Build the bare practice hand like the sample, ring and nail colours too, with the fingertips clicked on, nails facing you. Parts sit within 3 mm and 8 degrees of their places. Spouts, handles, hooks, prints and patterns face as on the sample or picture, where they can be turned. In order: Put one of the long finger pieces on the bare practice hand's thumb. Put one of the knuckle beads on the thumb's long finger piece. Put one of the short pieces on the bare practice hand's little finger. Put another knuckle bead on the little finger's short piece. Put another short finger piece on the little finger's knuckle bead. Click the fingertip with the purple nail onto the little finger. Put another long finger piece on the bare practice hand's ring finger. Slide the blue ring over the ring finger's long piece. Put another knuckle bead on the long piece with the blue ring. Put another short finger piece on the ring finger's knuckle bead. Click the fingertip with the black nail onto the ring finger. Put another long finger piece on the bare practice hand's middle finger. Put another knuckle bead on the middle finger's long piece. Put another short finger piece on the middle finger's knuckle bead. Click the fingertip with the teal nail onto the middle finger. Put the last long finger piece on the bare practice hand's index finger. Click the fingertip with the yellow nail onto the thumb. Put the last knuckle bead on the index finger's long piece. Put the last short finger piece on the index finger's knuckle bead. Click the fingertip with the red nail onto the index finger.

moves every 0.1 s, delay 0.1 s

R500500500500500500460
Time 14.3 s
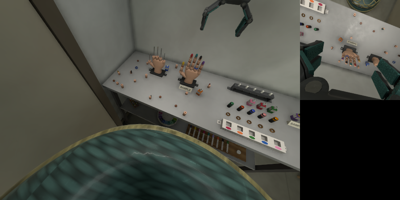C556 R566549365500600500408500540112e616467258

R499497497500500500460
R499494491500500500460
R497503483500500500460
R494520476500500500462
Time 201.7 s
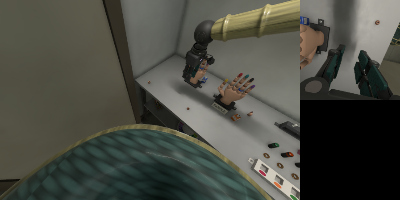C556 R557613369501600502424502436034e634504292

R494534457e507505497
R495535461e505507501
R496534468499500501500e503509504
R498527480e501510506
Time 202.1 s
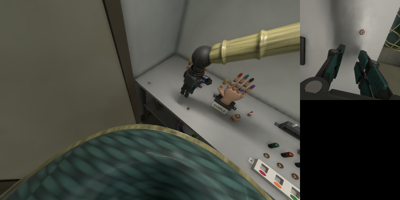C556 R555628350500600501424501436034e637506290

R499519491499500500500
R500510497
hold
hold
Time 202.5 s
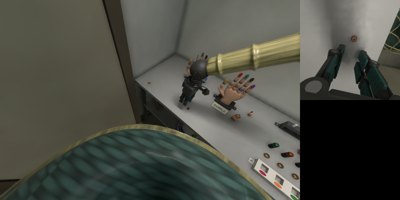C556 R554637345500600500424500436034e637509293

hold
R502505497
R506511493
R508516490
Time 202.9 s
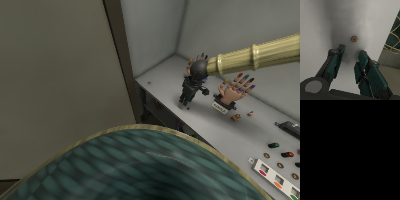C556 R555638344500600500424500436034e637509293

R509518489e507509500
R506517492e505510502
R502513497e501507504
R500507499
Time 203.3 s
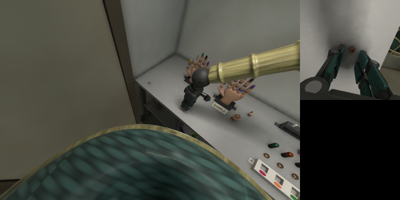C556 R558645340500600500424500436034e639513293

hold
R500500500
hold
hold
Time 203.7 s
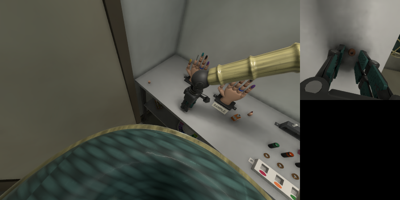C556 R558647340500600500424500436034e639513294

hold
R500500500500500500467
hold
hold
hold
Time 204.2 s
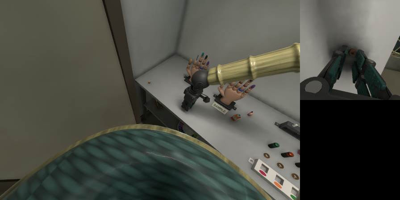C556 R558647340500600500424500436022e639514294

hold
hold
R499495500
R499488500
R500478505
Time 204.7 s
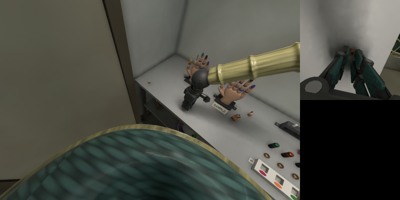C556 R558646340500600500424500436016e639513293

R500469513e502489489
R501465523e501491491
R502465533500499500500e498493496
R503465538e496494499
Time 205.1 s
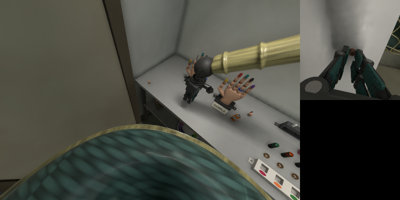C556 R559633347500600500424500435016e639509289

R504464538500499500500e495494500
R504463538e494494501
R504463537500499500500e494495502
R504463536e493495504
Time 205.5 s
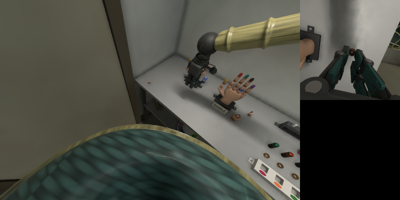C556 R560617364500600500425499434016e638506289

R505463536501499499500e491495505
R505463536e490495506
R505463536500499500500
R506464538500499500500
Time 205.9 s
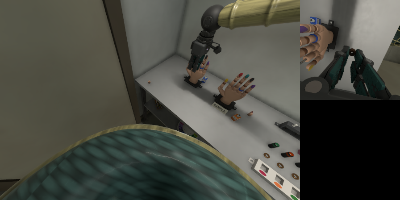C556 R562600380500600500425500433015e634504291

R508467540e487499512
R511472541501499500500e488503515
R516480541e489507517
R517493535e492510516
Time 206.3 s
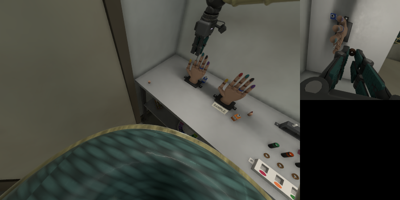C556 R567586397499600500427499432015e629504296

R514509523e497511512
R509517511e500510508
R503518503e501508505
R500513500
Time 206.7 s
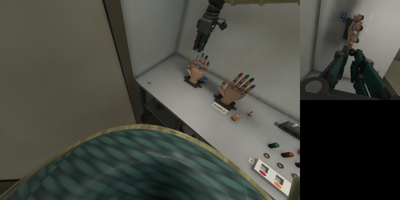C556 R572590406500600500427500432015e626508302

hold
hold
hold
R500503500
R500505500
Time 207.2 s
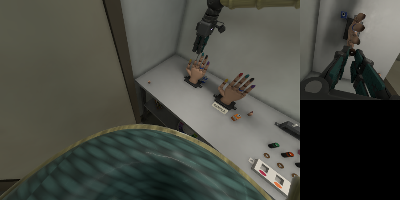C556 R572592406500600500426500432015e627509302

R500506500
R500505500
R500505500
R500505500
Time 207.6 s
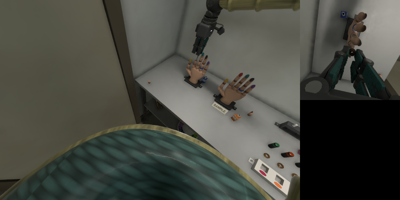C556 R572595406500600500426500432015e627510303

R499503500
R499501500
hold
hold
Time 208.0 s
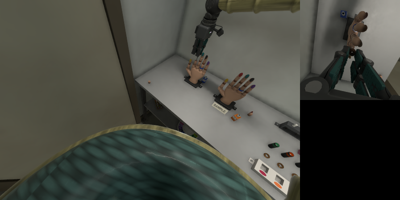C556 R572596406500600500426500432015e627510303

R500505500
R500511500
R500516500e502508504
R499517500e503509504
